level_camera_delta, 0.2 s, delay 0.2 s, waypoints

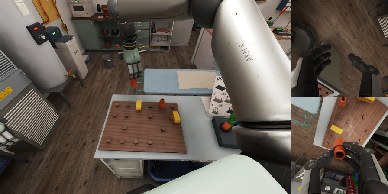R -66 370 512, 1 100 0, 45 -1 -89, 26, tips 0 -22 145, 23 18 146, 0 22 147, -23 17 146. L -675 570 246, 0 100 0, -71 0 70, 46, tips 0 32 145, 23 -30 146, 0 -31 146, -23 -30 146. Base. Camera 1599, 0 73 68, 100 0 0

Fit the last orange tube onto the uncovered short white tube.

R499499499500500500484t500510497i500498499m500491498r500497499 L499501498500501500499t500500500i500500500m500500500r500500500 B454406391
